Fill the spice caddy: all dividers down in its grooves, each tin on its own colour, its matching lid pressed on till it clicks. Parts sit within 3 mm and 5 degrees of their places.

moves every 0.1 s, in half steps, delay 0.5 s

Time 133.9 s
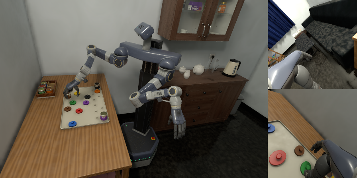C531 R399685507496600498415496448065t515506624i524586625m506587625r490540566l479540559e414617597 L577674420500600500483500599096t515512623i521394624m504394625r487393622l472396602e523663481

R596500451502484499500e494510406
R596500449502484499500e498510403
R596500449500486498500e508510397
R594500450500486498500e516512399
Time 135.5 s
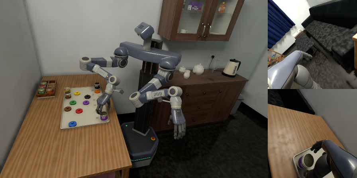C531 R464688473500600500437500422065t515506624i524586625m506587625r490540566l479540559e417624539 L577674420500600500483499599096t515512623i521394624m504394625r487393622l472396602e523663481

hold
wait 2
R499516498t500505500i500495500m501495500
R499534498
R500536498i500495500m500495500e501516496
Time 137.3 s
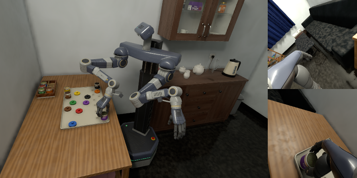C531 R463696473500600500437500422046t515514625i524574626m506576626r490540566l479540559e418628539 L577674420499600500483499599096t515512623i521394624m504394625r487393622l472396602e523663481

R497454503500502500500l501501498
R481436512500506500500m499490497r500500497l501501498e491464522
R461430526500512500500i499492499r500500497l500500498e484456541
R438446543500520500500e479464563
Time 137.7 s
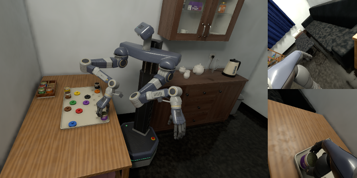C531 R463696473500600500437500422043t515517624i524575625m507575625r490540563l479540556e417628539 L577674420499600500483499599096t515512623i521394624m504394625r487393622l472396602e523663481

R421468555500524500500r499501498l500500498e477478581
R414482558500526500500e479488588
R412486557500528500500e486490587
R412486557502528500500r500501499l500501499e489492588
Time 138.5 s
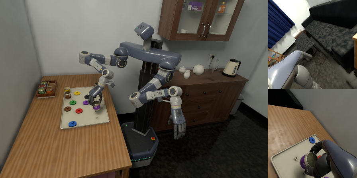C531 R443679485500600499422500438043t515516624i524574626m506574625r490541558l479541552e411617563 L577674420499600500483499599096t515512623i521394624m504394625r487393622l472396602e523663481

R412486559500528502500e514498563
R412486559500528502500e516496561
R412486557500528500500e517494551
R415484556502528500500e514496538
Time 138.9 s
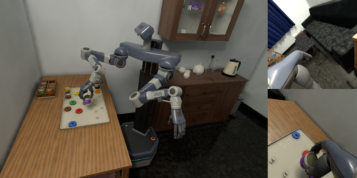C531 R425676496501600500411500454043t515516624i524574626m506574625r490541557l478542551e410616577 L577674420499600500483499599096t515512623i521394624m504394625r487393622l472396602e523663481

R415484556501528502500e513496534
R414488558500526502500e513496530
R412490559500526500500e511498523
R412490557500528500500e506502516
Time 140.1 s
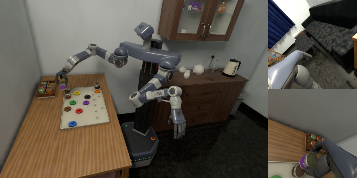C531 R363670535501600500402501517043t515516624i524574625m506574625r490542556l478542551e418615605 L577674420500600500483500599096t515512623i521394624m504394625r487393622l472396602e523663481

R420514553500526502500t500518497m500491498r500501499
R444542538501518502500e485526461
R471568520501510502500e488536472
R490564508e492534484
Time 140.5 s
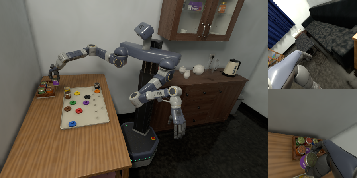C531 R343669547501600500407501537043t515516624i524574625m506574625r490542556l478542551e415616600 L577674420500600500483500599096t515512623i521394624m504394625r487393622l472396602e523663481

R500548502e497524493
R504522501
hold
hold
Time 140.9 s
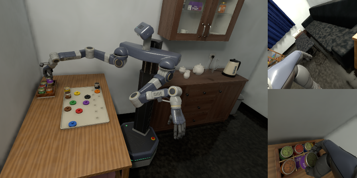C531 R327676557501600500414501552043t514516624i524574625m506575626r490543556l478542551e412622592 L577674420500600500483500599096t515512623i521394624m504394625r487393622l472396602e523663481

R504498501
hold
R504498499
hold
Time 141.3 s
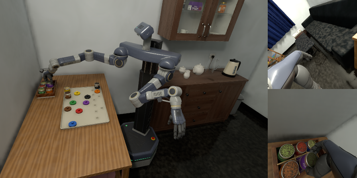C531 R326685557500600500415500552043t514516624i524574625m506575626r490543556l478542551e412625592 L577674420500600500483500599096t515512623i521394624m504394625r487393622l472396602e523663481

hold
R504496501
hold
hold
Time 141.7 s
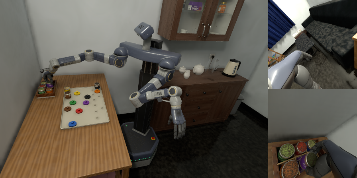C531 R327685557500600500415500552043t514516624i524574625m506575626r490543556l478542551e412626592 L577674420500600500483500599096t515512623i521394624m504394625r487393622l472396602e523663481

R500498500
R498500500
R500508500
R502516500
R504526501
R502530500
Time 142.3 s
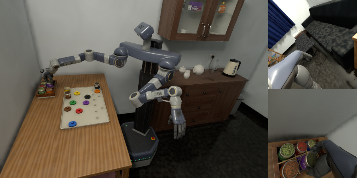C531 R326685557500600500415500553043t514516624i524574625m506575626r490543556l478542551e412626592 L577674420500600500483500599096t515512623i521394624m504394625r487393622l472396602e523663481

R502526500
R504516501
R504506499t502518497
hold
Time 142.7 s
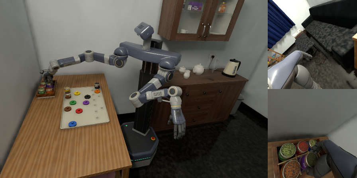C531 R326689557500600500415500552043t514516624i524574625m506575626r490543556l478542551e412628591 L577674420500600500483500599096t515512623i521394624m504394625r487393622l472396602e523663481

hold
hold
hold
hold
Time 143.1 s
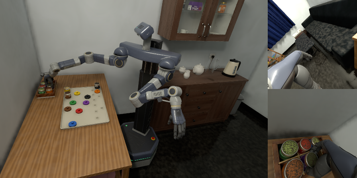C531 R326694557500600500415500552043t514516624i524574625m506575626r490543556l478542551e412630591 L577674420500600500483500599096t515512623i521394624m504394625r487393622l472396602e523663481

R501496502
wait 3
Rt501509499i499496499m500495499
Rt501500500i500499500m500499500
Rt500498500i500501500m500501500
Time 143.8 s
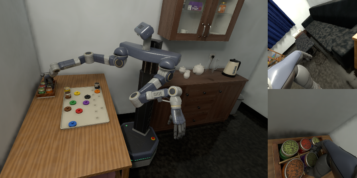C531 R326694557500600500415500552043t515516624i524574625m506575626r490543556l478542551e412630591 L577674420500600500483500599096t515512623i521394624m504394625r487393622l472396602e523663481

R504494501t500498500i500503500m500503500
R504482501t499497500i500504500m500504500
R504470501t500493500i500509500m500509500r500499502l500499501
R514462503500502500500t500492500i500510500m500510500r500497503l501497503
R527460506500506500500t500495500r500498506l500498505e504474519
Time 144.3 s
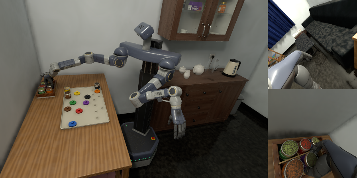C531 R326694557500600500415500552046t515514624i524574625m506575626r490543556l478542551e412630591 L577674420500600500483500599096t515512623i521394624m504394625r487393622l472396602e523663481

R554468513500510500500r500499504e512472538
R581480521500514500500r500500503l500500502e523476559
R596492527500518500500t500501500r500501504l501500502
R602498528500520500500
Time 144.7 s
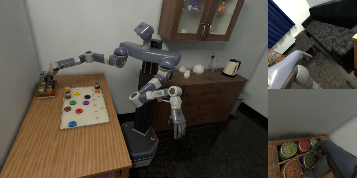C531 R327688557500600500415500553060t515508625i524583625m506584626r490542557l478540552e412628592 L577674420500600500483500599096t515512623i521394624m504394625r487393622l472396602e523663481

R603502526500518500500r500500502
R603502526500518498500r500500502l500500502e528492546
R603502524499520498500r500499501
R603502526499520498500l500500502
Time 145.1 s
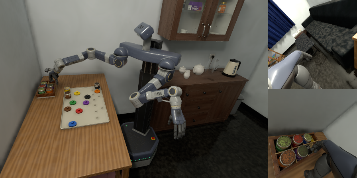C531 R342684561499600500421499561066t515506624i524586625m506587626r490541562l478539556e416623604 L577674420500600500483500599096t515512623i521394624m504394625r487393622l472396602e523664481

R603502526500518498500r500499501
R603502526500518498500e527494533
R603502524500518500500e524466522
R603502524500520500500e522438513
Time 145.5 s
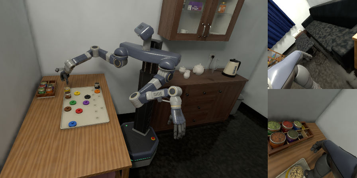C531 R364685567499600500430499572065t515507624i524586625m506587626r490541565l479539559e423621615 L577674420500600500483499599096t515512623i521394624m504394625r487393622l472396602e523664481

R603504526499520498500e524426510
R603502526499520498500e524450510
R605502527500520498500e523488518
R603504526500518498500e522500520
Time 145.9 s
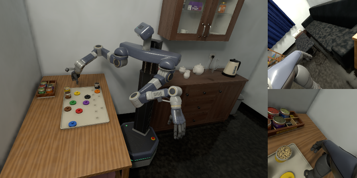C531 R386685573498600500441499580065t515507624i524586625m506587626r491540566l479539560e429619623 L577673420500600500483500599096t515512623i521394624m504394625r487393622l472396602e523663481

R597506525499518498500e520494513
R587506523500516498500e514496511
R566512516500512498500e504506507
R543518510500508500500e496502499
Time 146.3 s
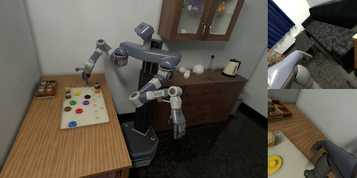C531 R408686579499600500453499588065t515507624i524586625m506587626r491540566l479539560e435609626 L577674420500600500483499599096t515512623i521394624m504394625r487393622l472396602e523663481

R521512505e495494497
hold
hold
hold
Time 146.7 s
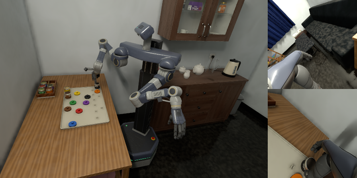C531 R424687583499600500463500593065t515507624i524586625m506587626r491540566l479539560e438608629 L577674420500600500483500599096t515512623i521394624m504394625r487393622l472396602e523663481

hold
hold
R502500500
R502502500
hold
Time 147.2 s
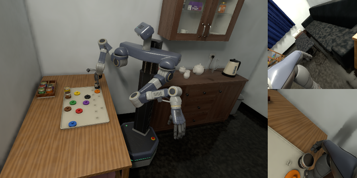C531 R428689584499600500465500594065t515507624i524586625m506587626r491540566l479539560e438608628 L577674420500600500483500599096t515512623i521394624m504394625r487393622l472396602e523663481

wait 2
R501512502e492494492
R499526504500500498500e486498489
R499528504e484500488
R501522502e486502489
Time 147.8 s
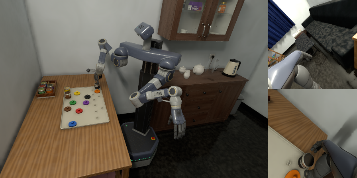C531 R428690584499600500465500594065t515507624i524586625m506587626r491540566l479539560e437608628 L577674420500600500483500599096t515512623i521394624m504394625r487393622l472396602e523663481

R504512501e491504494
Re496500499
R502498500
hold
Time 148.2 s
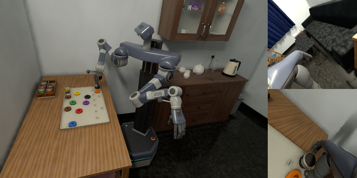C531 R428694585500600500465500594065t515507624i524586625m506587626r491540566l479539560e435608626 L577674420500600500483499599096t515512623i521394624m504394625r487393622l472396602e523663481

Rt500504500i500496500m500496500
Rt500511500i500488500m500488500
Rt500511500i500488500
Rt500511500i500489500m500488499
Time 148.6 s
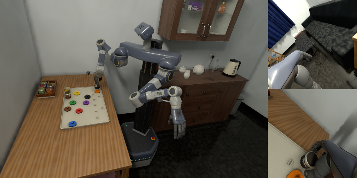C531 R428696585500600500465500594065t515507624i524586625m506587626r491540566l479539560e434608625 L577674420500600500483500599096t515512623i521394624m504394625r487393622l472396602e523663481

Rt500504500i500499500m500494499
Rt501502499i500498499m500498499
Rt501509498i499496499m500496498r500501498l500500498
Rt501516497i499492499m500493498r500500497
R500496500t501517497i499492499m500492498l501500497
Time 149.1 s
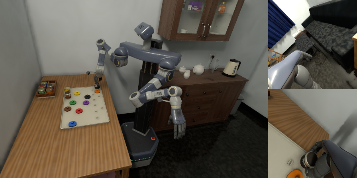C531 R428696585500600500465500594046t515516625i524576625m506577626r491540566l479539560e434608625 L577674420500600500483500599096t515512623i521394624m504394625r487393622l472396602e523663481

R492478500500498500500t501518497i499490499m500491498r500500497e513500513
R478462499500496500500r500500497l501501497e522498520
R450464496500490500500m500491498e519502517
R420472491500486502500r499500497l500500498e506504508
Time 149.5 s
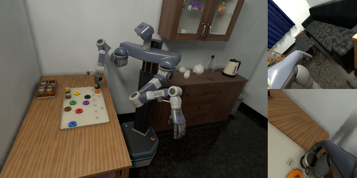C531 R428696585500600500465500594045t515516624i524575625m506575625r491540565l479539559e434608625 L577674420500600500483500599096t515512623i521394624m504394625r487393622l472396602e523663481

R402478489498484501500r499500497l500500498e499506498
R396480488500480500500
R396480490500480500500r500501497l500501498
R396478490500480502500
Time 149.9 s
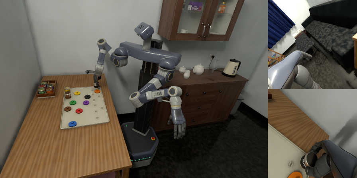C531 R424691584500600500463500593043t515516624i524574626m506575625r491540562l479540555e438608628 L577674420500600500483500599096t515512623i521394624m504394625r487393622l472396602e523663481

R396480488500480502500e478494478
R396482488500480502500r500501499l500501499e475496476
R394484487500482502500e472502473
R394484487500482502500e470506470
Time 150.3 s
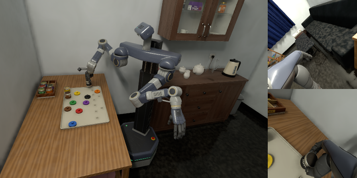C531 R402686581501600500451500587043t515516624i524574626m506575625r490540559l479540553e436608627 L577674420500600500483499599096t515512623i521394624m504394625r487393622l472396602e523663481

R396484488500480502500t501518497r500502499e471506468
R396484488500480502500
R396484488500480502500
R396486488499480504500
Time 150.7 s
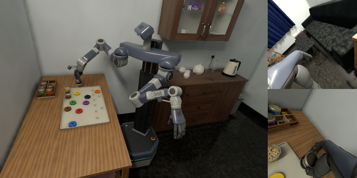C531 R379683579501600500438501579043t515516624i524574626m506575625r490541557l478541552e431608622 L577674420500600500483500599096t515512623i521394624m504394625r487393622l472396602e523663481

R396486488499480504500e464516450
R396486488500482502500
R402500487500482502500
R416518488500484502500
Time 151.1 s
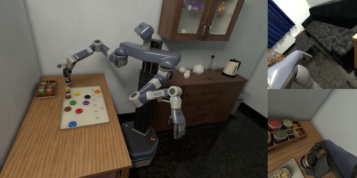C531 R355679576501600500428501569043t515516624i524574626m506575625r490543556l478542551e424611614 L577674420500600500483500599096t515512623i521394624m504394625r487393622l472396602e523663481

R448532494500490502500
R478536497
R496522499
hold
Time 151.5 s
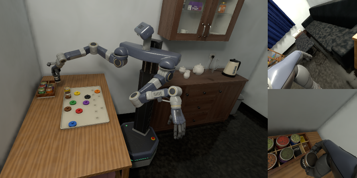C531 R332677573501600500419501558043t515516624i524574626m506575625r490543556l478542551e416616602 L577674420500600500483500599096t515512623i521394624m504394625r487393622l472396602e523663481

R504498499
R504498499501500502500
hold
hold
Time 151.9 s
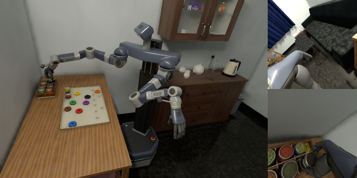C531 R322684571501600499415501553043t515516624i524574626m506575625r490543556l478542551e413622596 L577674420500600500483500599096t515512623i521394624m504394625r487393622l472396602e523663481

hold
hold
hold
R504494501
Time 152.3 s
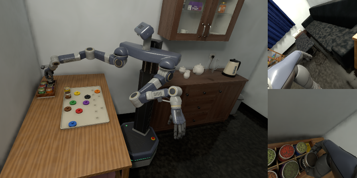C531 R322684571500600500415500553043t515516624i524574626m506575625r490543556l478542551e413622596 L577674420500600500483500599096t515512623i521394624m504394625r487393622l472396602e523663481

hold
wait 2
R502514500495500503500
R502530500493500504500e503514507
R501536502e500514500
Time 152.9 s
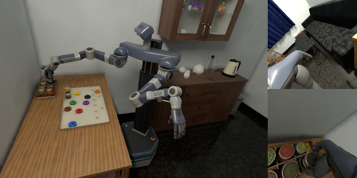C531 R322684571500600500415500553043t515516624i524574626m506575625r490543556l478542551e414622596 L577674420500600500483500599096t515512623i521394624m504394625r487393622l472396602e523663481

R502530500
R502524499
R504518499
R504506501
hold
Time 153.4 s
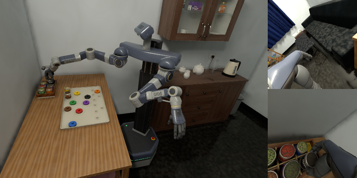C531 R322689571498600497415500553043t515516624i524574626m506575625r490543556l478542551e414624597 L577674420500600500483500599096t515512623i521394624m504394625r487393622l472396602e523663481

hold
R501500502t500509499i500495499m500496499
R502500500t501500500i500499500m500499500
Rt500499500i500502500m500502500
